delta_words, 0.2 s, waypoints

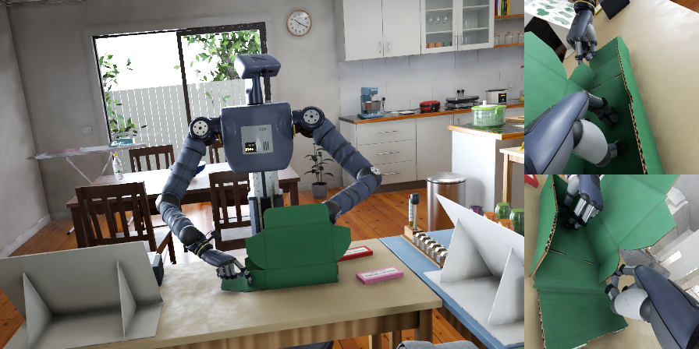R -154 643 1303, 24 93 -26, 80 -34 -50, 0, tips 33 78 94, 28 110 121, 5 40 64, -10 38 59, -22 38 55. L 82 643 1364, 1 100 -1, 95 0 31, 28, tips 15 -23 123, 24 -67 124, 6 -66 124, -10 -42 58, -22 -41 53. Base. Camera 659, -2 21 98, 100 9 0

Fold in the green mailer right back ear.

R right 18 down 1 away 31 tipaway 5 tipright 1t500500500i500500500m500500500r500500500l500500500 L right 1 down 20 away 3 tipaway 0 close 15t500494500i500500501m500500500r500499499l500500500 B500500500
